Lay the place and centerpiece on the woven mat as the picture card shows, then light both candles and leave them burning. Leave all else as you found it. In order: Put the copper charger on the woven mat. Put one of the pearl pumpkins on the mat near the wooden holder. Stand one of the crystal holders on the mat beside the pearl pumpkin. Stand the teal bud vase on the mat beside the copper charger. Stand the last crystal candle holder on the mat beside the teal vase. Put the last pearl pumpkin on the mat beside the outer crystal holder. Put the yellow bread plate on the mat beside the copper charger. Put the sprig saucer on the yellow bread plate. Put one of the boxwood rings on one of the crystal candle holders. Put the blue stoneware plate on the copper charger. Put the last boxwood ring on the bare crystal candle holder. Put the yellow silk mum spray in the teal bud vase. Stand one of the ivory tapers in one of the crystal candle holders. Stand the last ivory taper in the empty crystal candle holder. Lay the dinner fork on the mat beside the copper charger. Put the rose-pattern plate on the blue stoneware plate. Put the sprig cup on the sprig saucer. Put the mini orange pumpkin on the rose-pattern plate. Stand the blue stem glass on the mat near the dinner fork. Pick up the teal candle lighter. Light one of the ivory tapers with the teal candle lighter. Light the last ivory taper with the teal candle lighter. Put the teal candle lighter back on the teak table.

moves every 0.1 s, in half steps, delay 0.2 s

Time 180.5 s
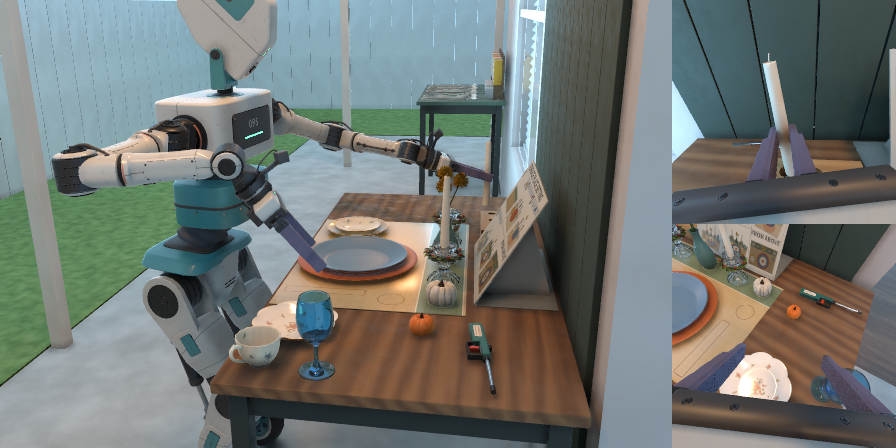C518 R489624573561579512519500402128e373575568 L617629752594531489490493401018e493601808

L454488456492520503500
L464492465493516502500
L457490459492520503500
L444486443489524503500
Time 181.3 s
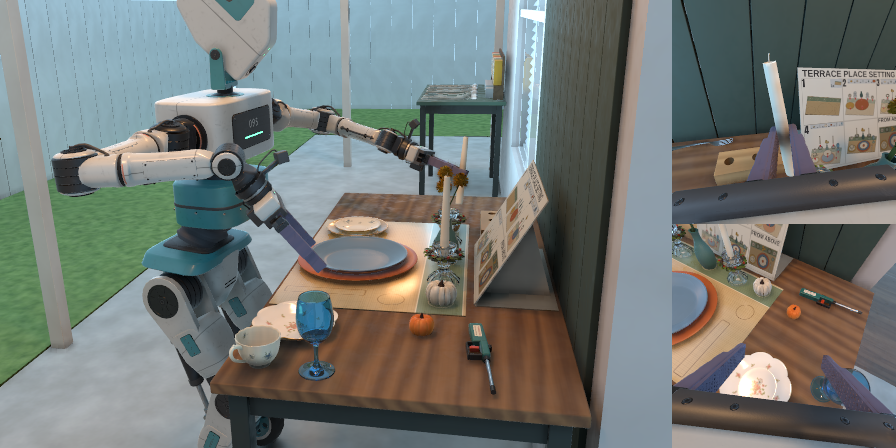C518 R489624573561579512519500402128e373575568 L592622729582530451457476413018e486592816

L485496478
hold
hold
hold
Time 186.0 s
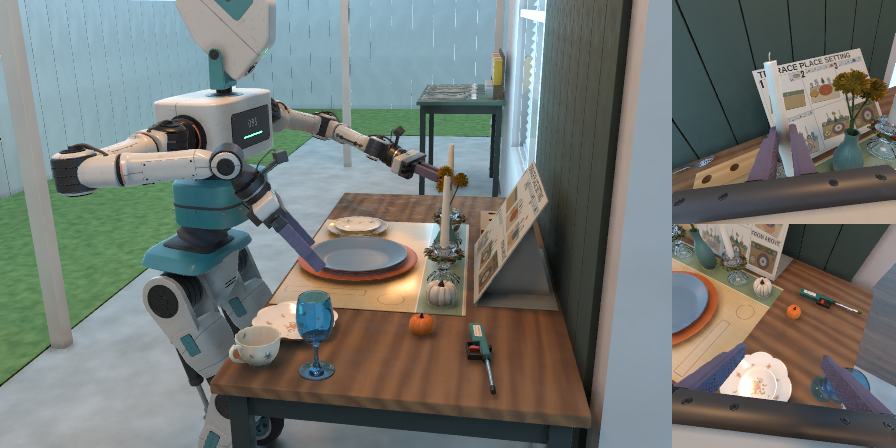C518 R489624573561579512519500402128e373575568 L584624716581527449446501416018e489598813

L503568503
L502564504
hold
hold
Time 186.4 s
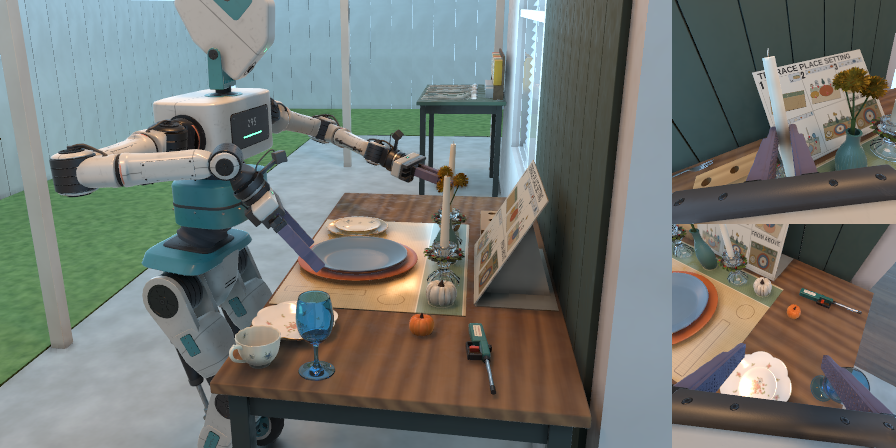C518 R488624573561579512519500402128e373575568 L585625715582525448447501416019e488600812

L499544507502498507500
L499528507500498503500e489514503
L499514507499500499500
L499500507497500497500
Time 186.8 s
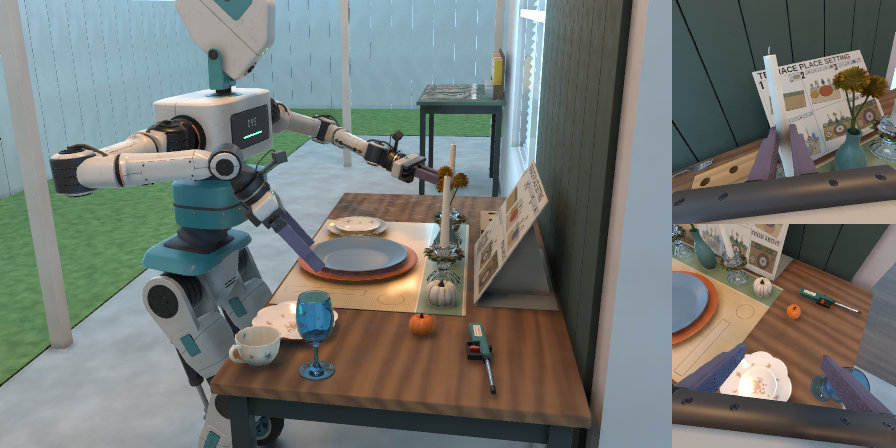C518 R488624573561579512519500402128e373575568 L584625716582523448447500415018e487601813

L503494508493498499500
L506492511489498503500
L506492511483500509500
L506492508480500512500
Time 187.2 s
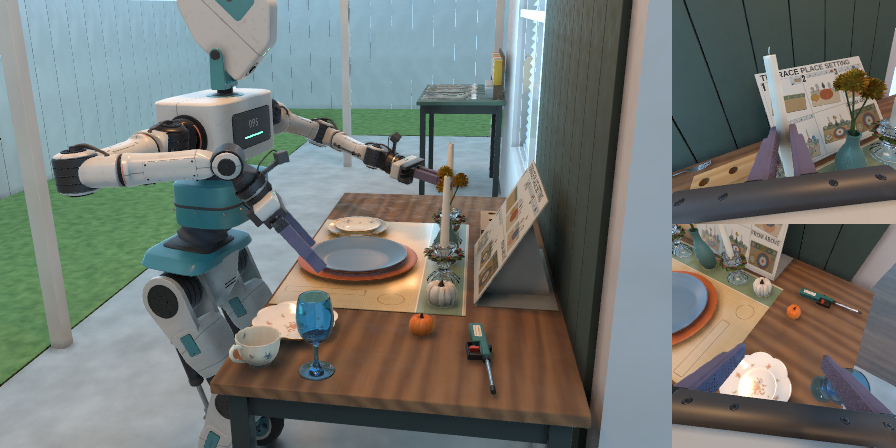C518 R489624573560579512519500402128e373575568 L585625717583519447447496415018e485602814

L507494510479500513500
L506502511479500513500
L506500508483500509500
L503500506489500506500
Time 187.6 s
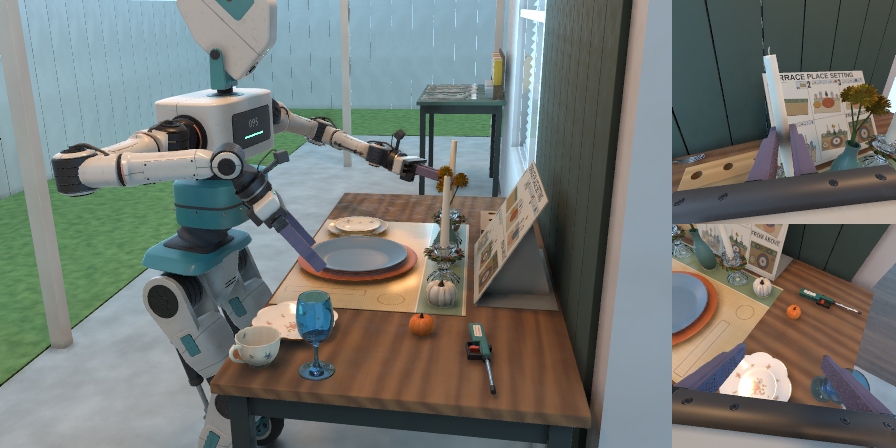C518 R489624573561579512519500402128e373575568 L586624720581519444448479417018e483602815

hold
L501500501499498501500
hold
hold
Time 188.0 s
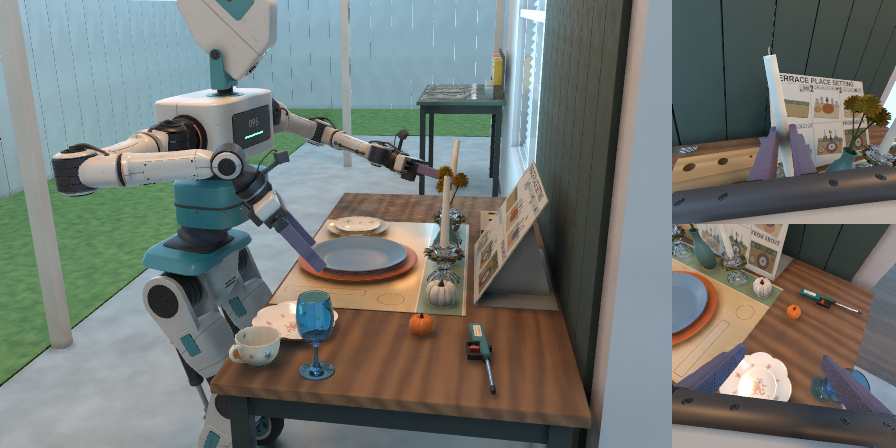C518 R489624573561579512519500402128e373575568 L587623721580518443449471419018e483602815

L497508497501502501500
L498514496
L501512499
L501508501
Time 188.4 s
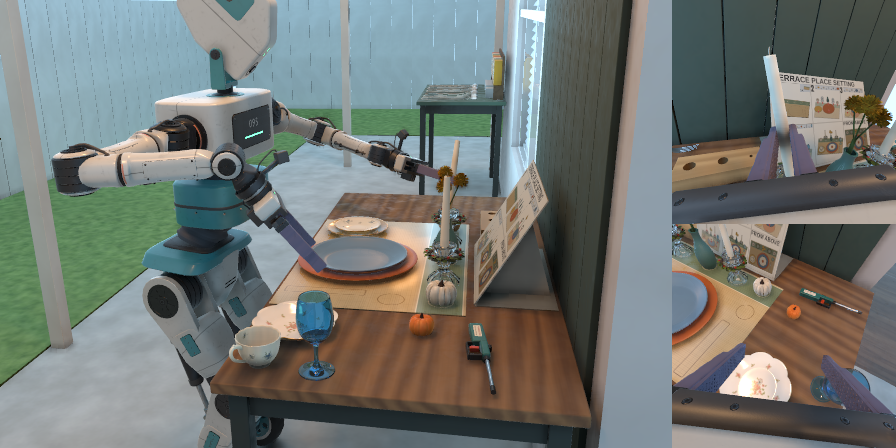C518 R489624573561579512519500402128e373575568 L587624721580519443449471419018e483602815

L503504506
L504504507
L506504508
L506504511
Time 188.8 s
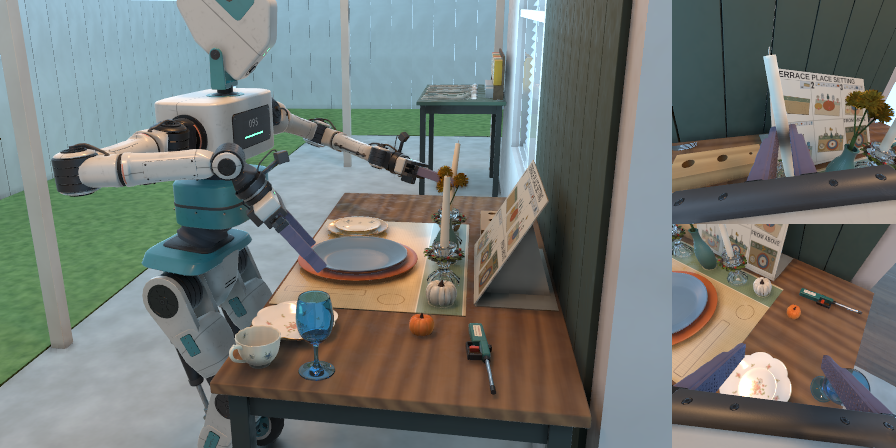C518 R489624573561579512519500402128e373575568 L587626721580519443449471419018e483603815

L506506508
hold
hold
hold
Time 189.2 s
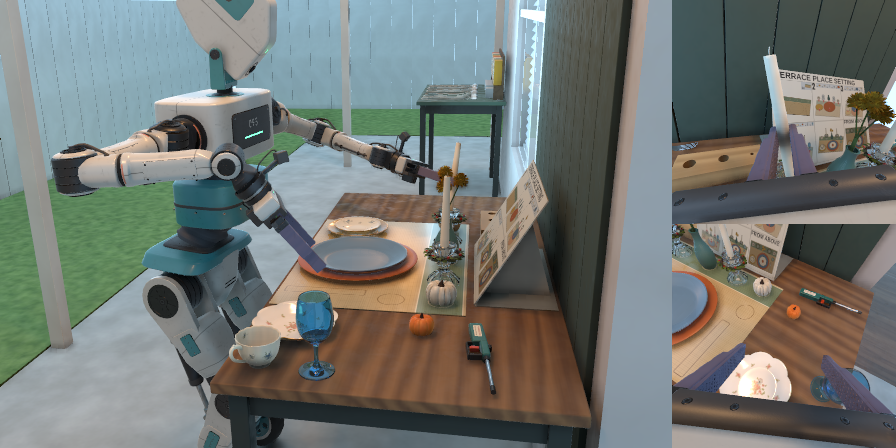C518 R489624573561579512519500402128e373575568 L588626722580518442449470420018e483603815

L499506501507498498500
L497506497511498494500
L497506497513500493500
L497506497514500494500
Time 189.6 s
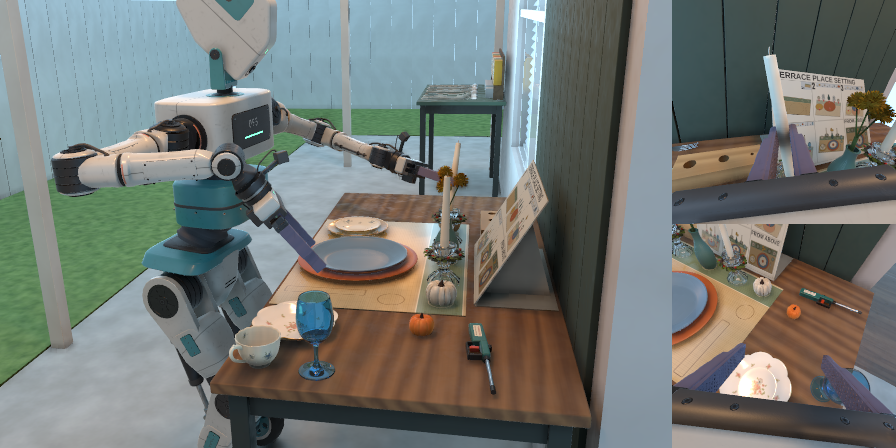C518 R489624573561579512519500402128e373575568 L587626721580519443449473419018e483603815

L498506496515498493500
L498506496514498491500
L496506496514500491500
L497506494517500491500
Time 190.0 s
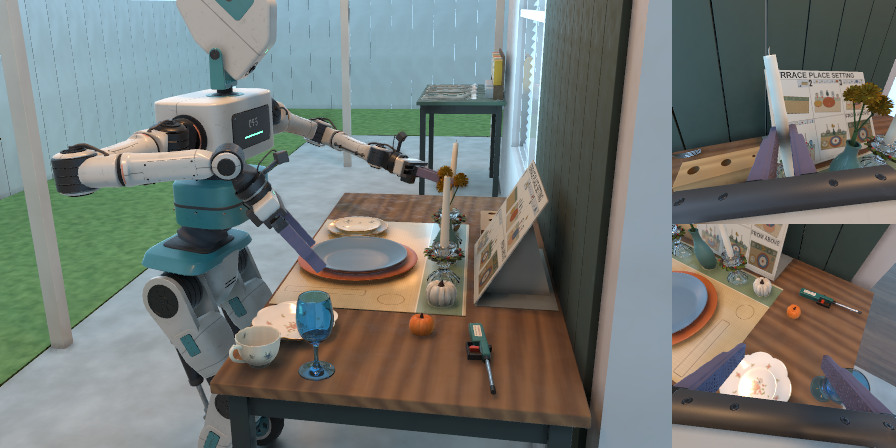C518 R489624573561579512519500402128e373575568 L586625719581519445447482417018e484603814

L497508494517498491500
L497510494515498493500
L497510494515500493500
L497512494514500494500
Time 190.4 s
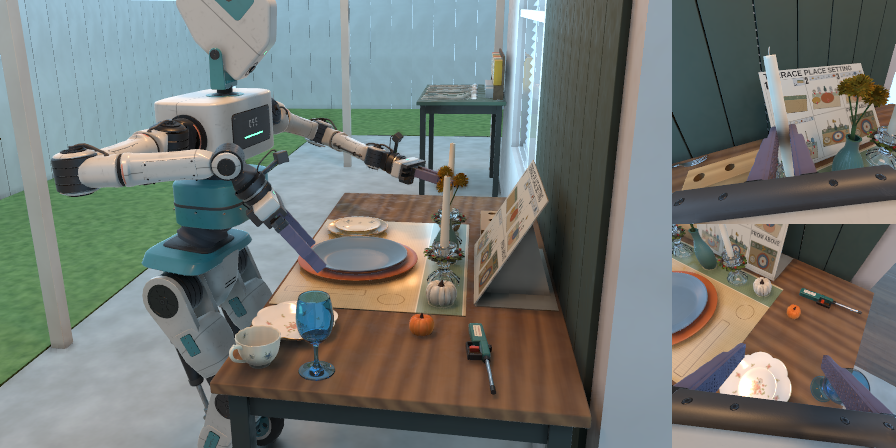C518 R489624573561579512519500402128e373575568 L585625717582519447447493416018e485603814

L498518496
L500524500504498498500
L501526501
hold
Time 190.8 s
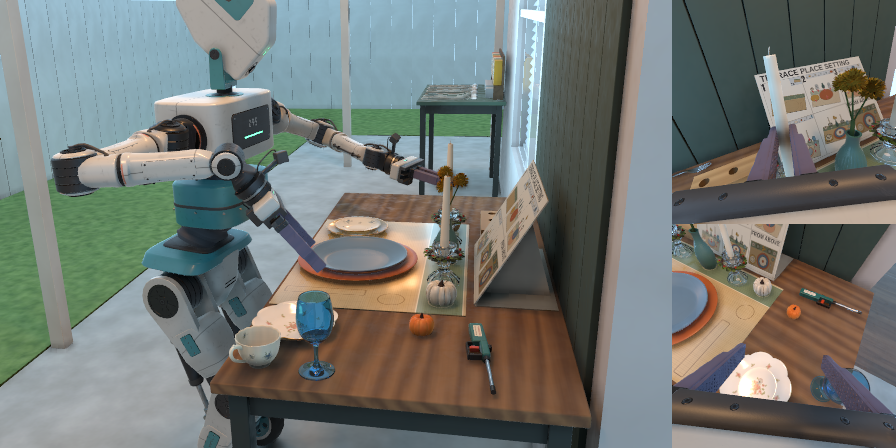C518 R489624573561579512519500402128e373575568 L584625716583518448447500415018e485604813

hold
L501532501
L500536503
L501542501
L501546501
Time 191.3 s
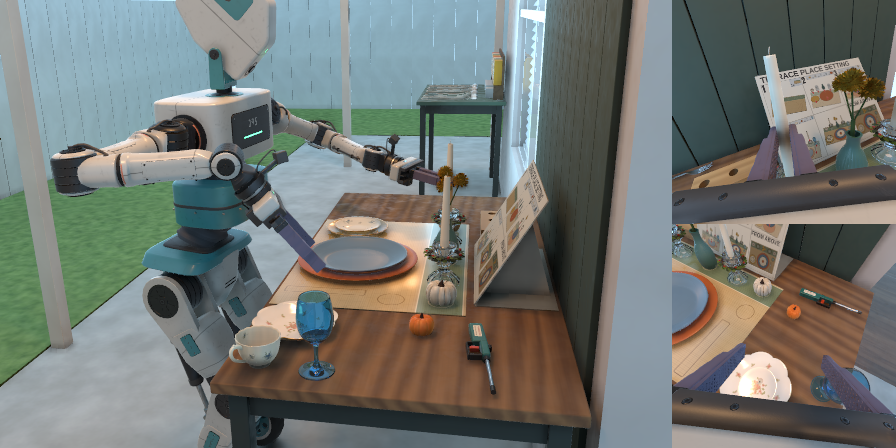C518 R489624573561579512519500402128e373575568 L584625716583517448447500415018e485605813

hold
L503546503506500508500
hold
hold
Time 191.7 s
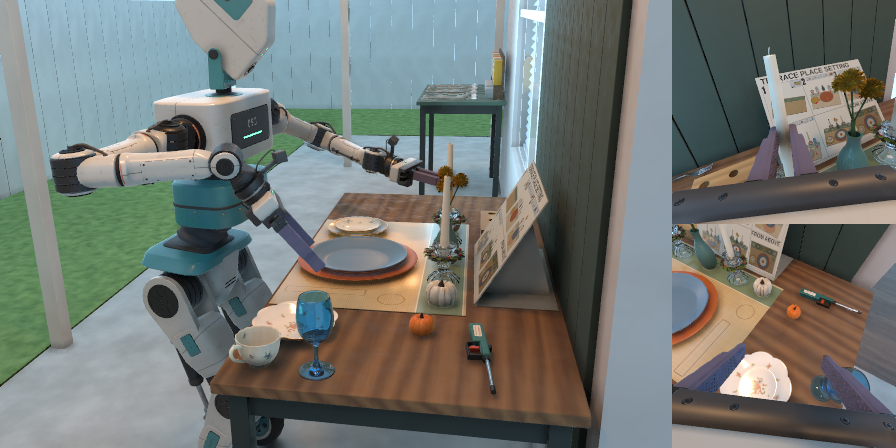C518 R488624573561579512519500402128e373575568 L584625716584515448447500415018e484606812

L501534501
L503522503
L502510504
L500502506
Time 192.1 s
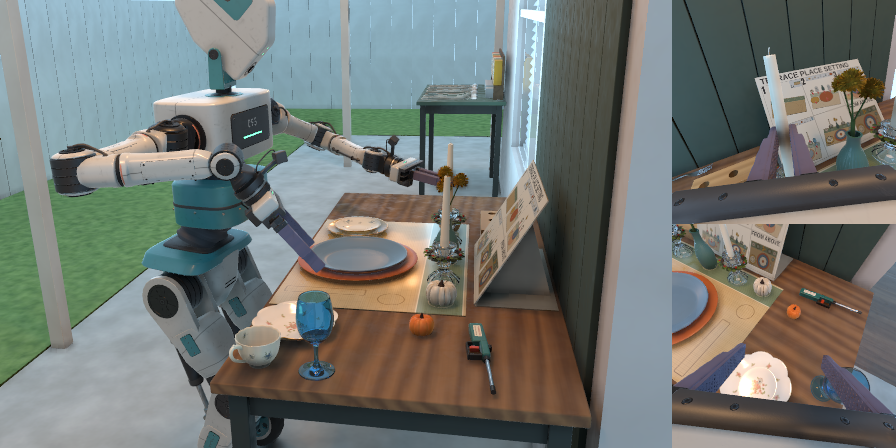C518 R489624573561579512519500402128e373575568 L584625716583517447447500415018e485604813

L499500504
hold
hold
hold
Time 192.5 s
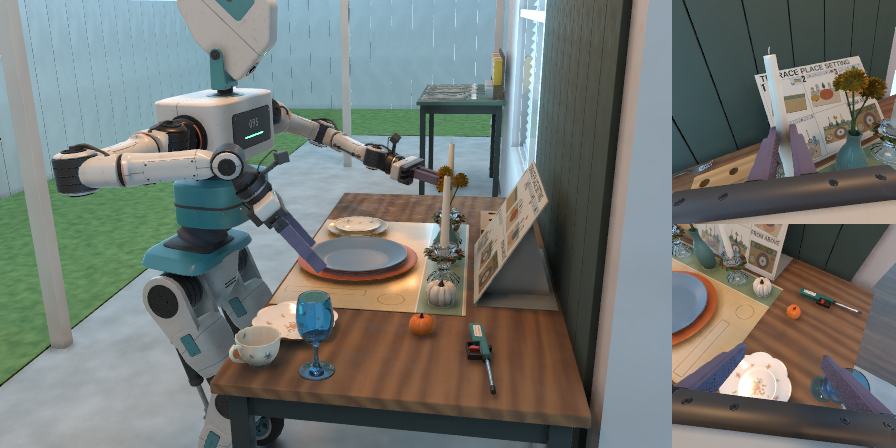C518 R489624573561579512519500402128e373575568 L584625717583520448447500415018e485602813

hold
L499504501
L499506501
L500508500
L501510501
L500510503
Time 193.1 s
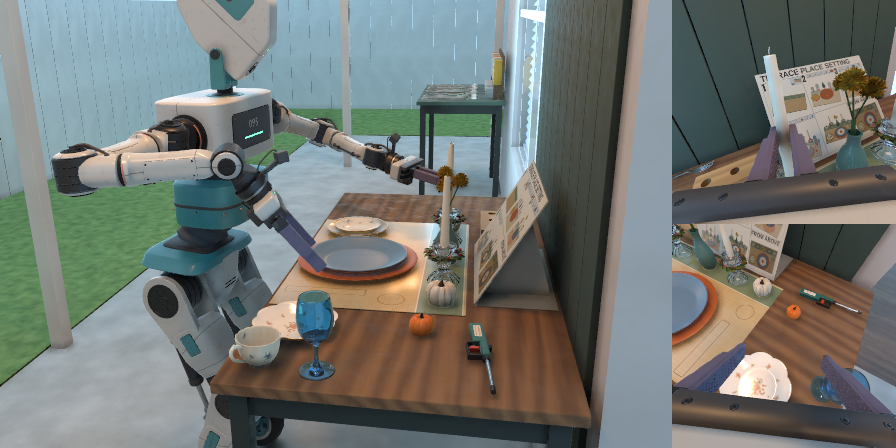C518 R489624573561579512519500402128e373575568 L584625717583519448447500415018e485603813

hold
L500512503
hold
hold
L499512504
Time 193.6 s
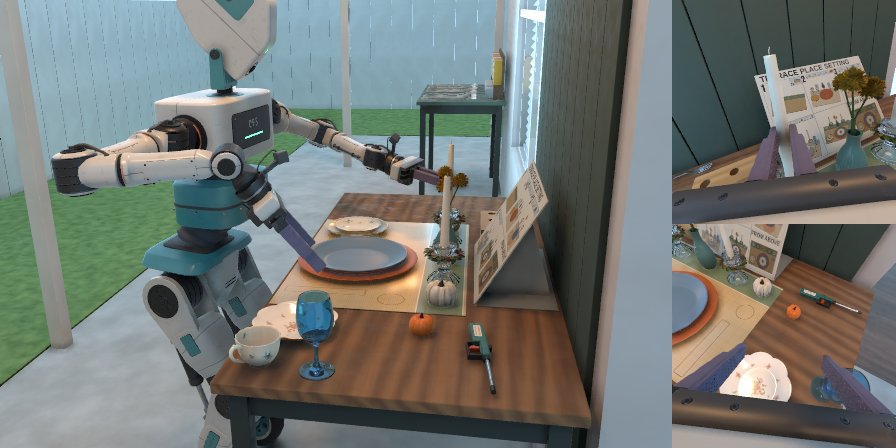C518 R489624573561579512519500402128e373575568 L584625716583519447447500416018e485603813

L500512506
L503512506
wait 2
L503512503
L504512501
hold
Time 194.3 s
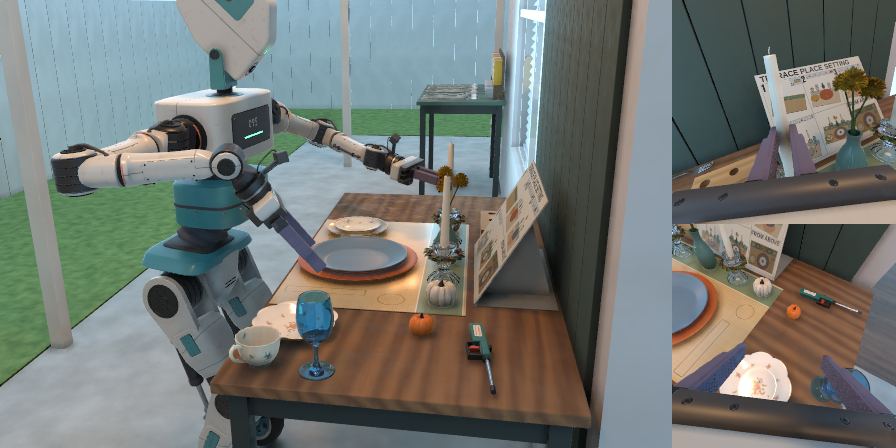C518 R489624573561579512519500402128e373575568 L584625717583519447446500416018e485603813

L501512501
hold
hold
L499510501
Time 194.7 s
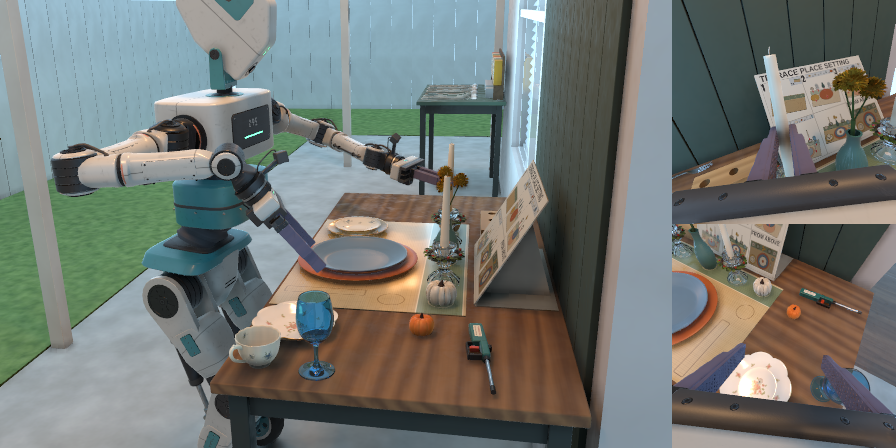C518 R489624573561579512519500402128e373575568 L584625716583519448446500416018e486603813

hold
L497510503
L497512506
hold
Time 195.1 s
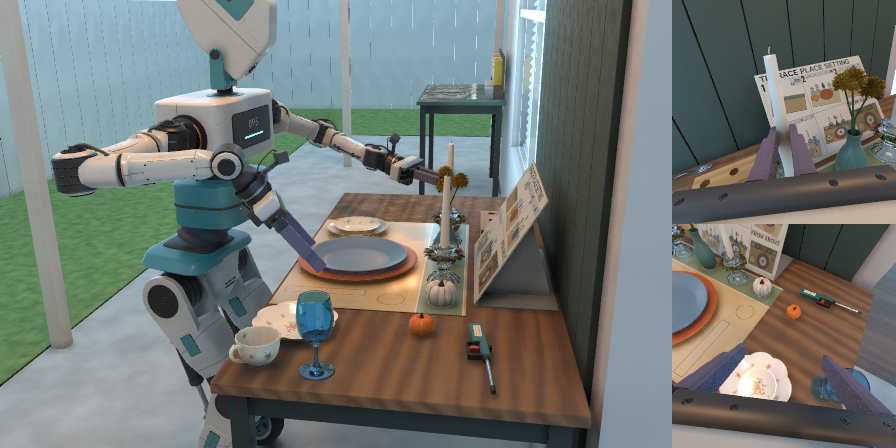C518 R489624573561579512519500402128e373575568 L584625716583519448447500415018e485603813

L497512506
L499512507
hold
L502512507
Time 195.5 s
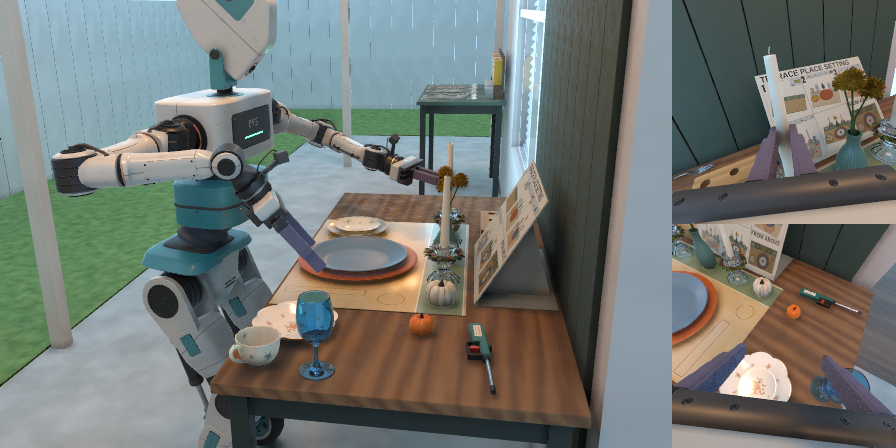C518 R489624573561579512519500402128e373575568 L584625717583518447446500416018e485603813

L504512507
L506514506
hold
L504512504
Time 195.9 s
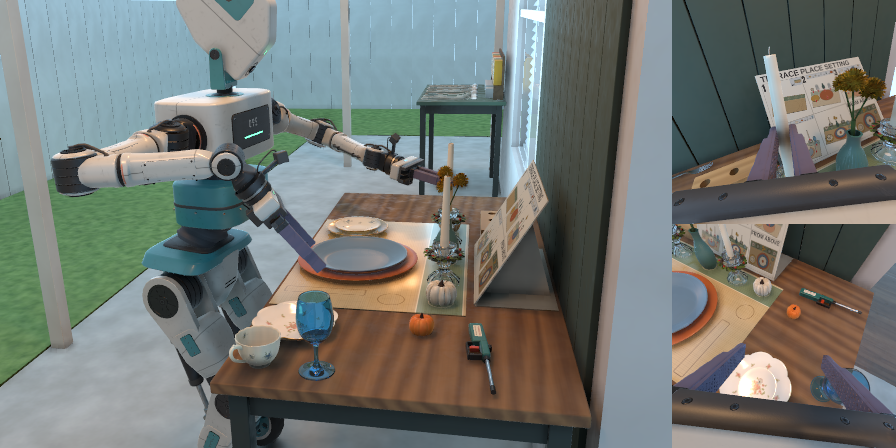C518 R489624573561579512519500402128e373575568 L584625717583519447446500416018e485603813

L507512504
L507512501
hold
L504512501
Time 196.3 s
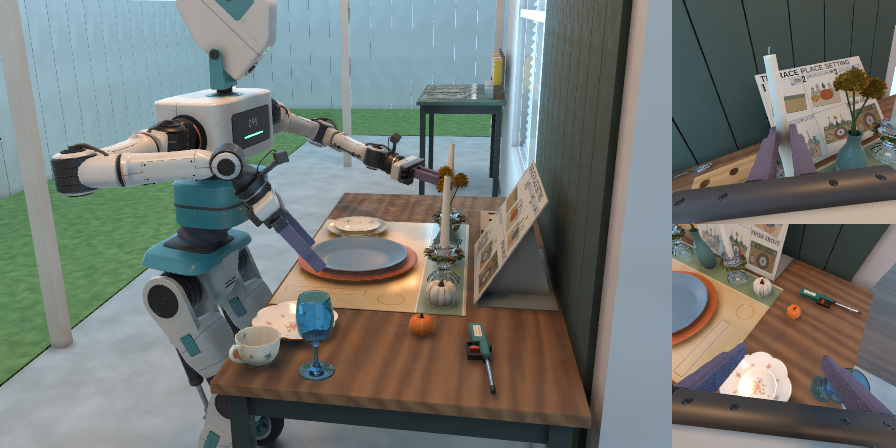C518 R489624573561579512519500402128e373575568 L585625717583519447446500416018e486602813

L504510498
hold
L501510499
L500510497
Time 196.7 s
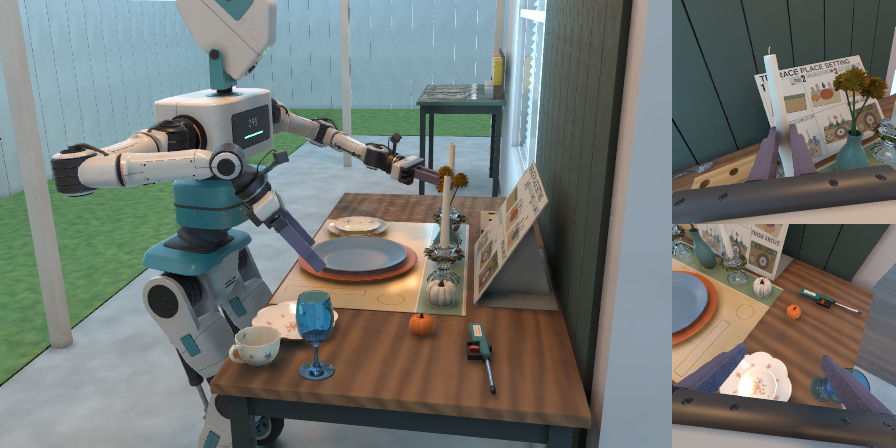C518 R489624573561579512519500402128e373575568 L585625716583520448447500415018e486602813

hold
hold
L500510500
hold
hold
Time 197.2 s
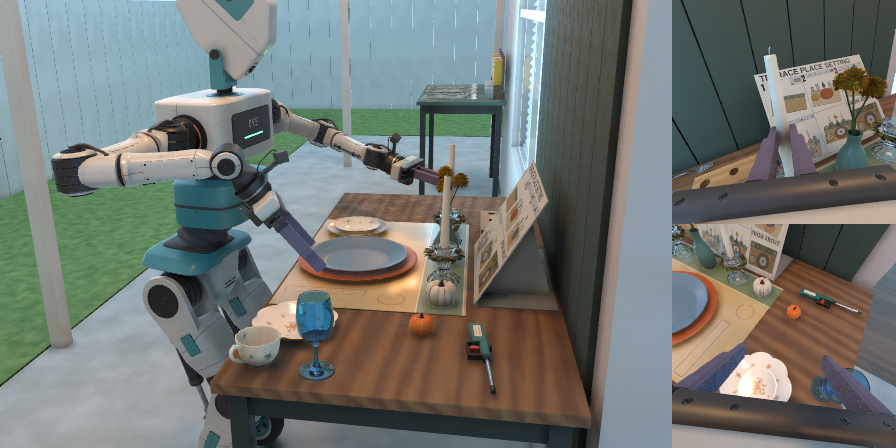C518 R489624573561579512519500402128e373575568 L584625716583520448447501415018e486603813

hold
L499510499
L496510499
hold
L493510499
hold
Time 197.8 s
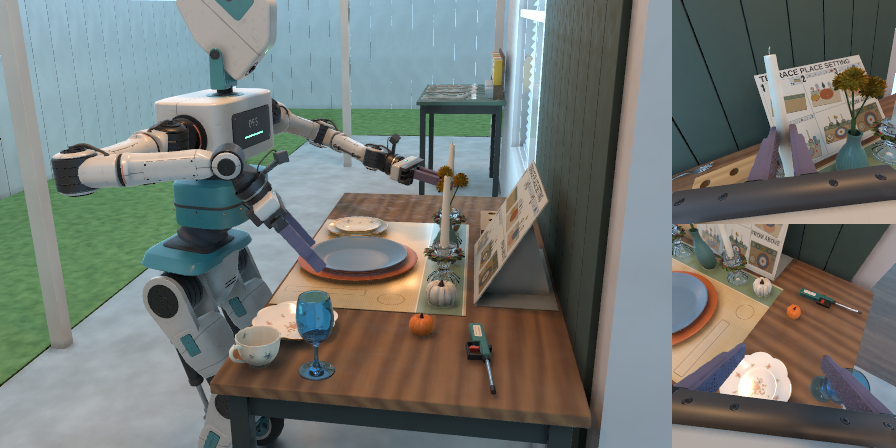C518 R489624573561579512519500402128e373575568 L584625716583519448447501415018e486603813

L493510502
L492512503
hold
hold
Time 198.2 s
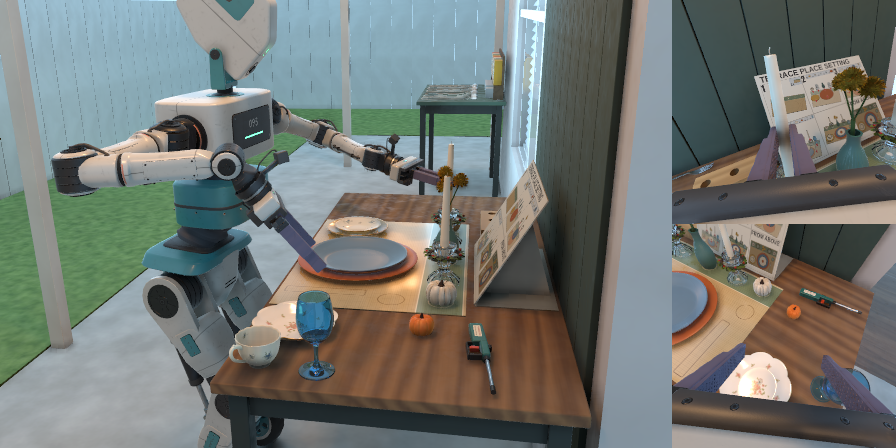C518 R489624573561579512519500402128e373575568 L584625716583518448447501415018e485603813

L496514504
hold
L497514506
L499512507
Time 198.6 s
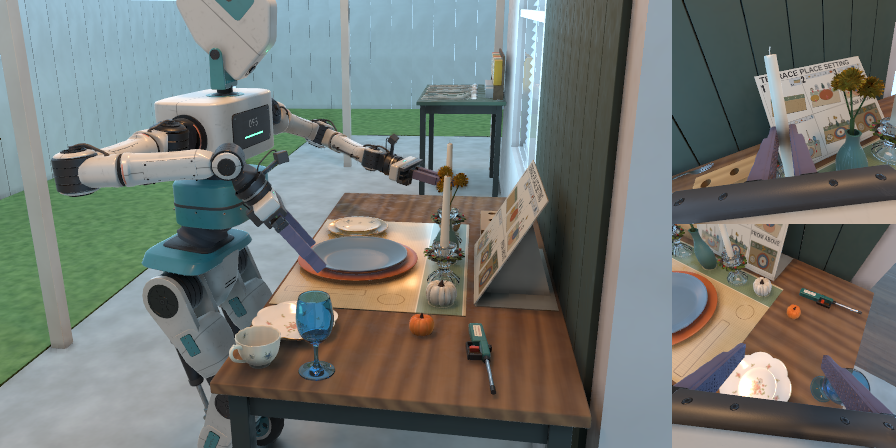C518 R489624573561579512519500402128e373575568 L583625717583518448447501415018e485603813

L502514507
hold
L503512506
L504512507
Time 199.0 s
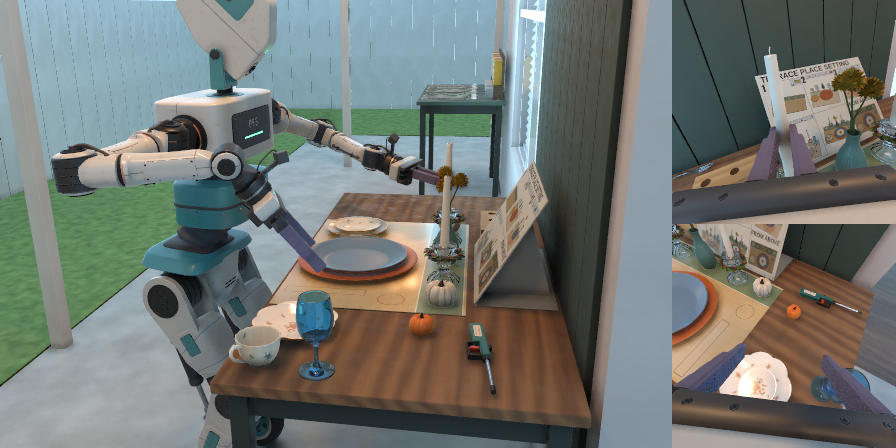C518 R489624573561579512519500402128e373575568 L584625717583518447447500416018e485603813

L504512510
L506512508
L506512506
hold
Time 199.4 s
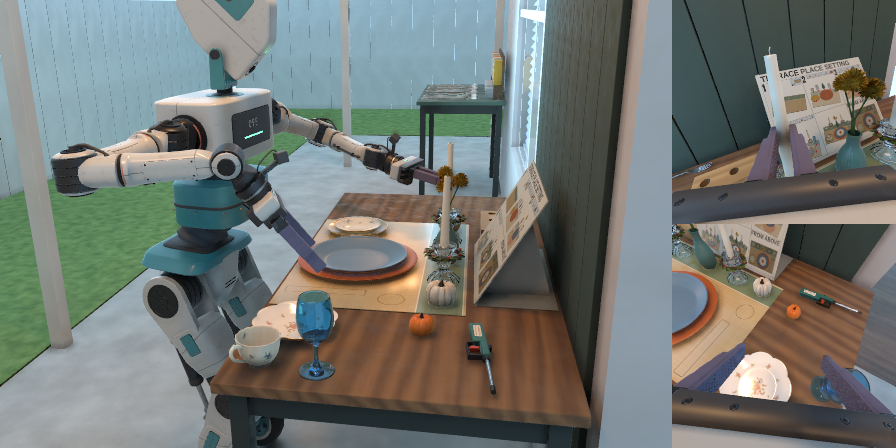C518 R489624573561579512519500402128e373575568 L584625717583519447446499416018e485602814

L507512504
hold
L506512503
L504512501
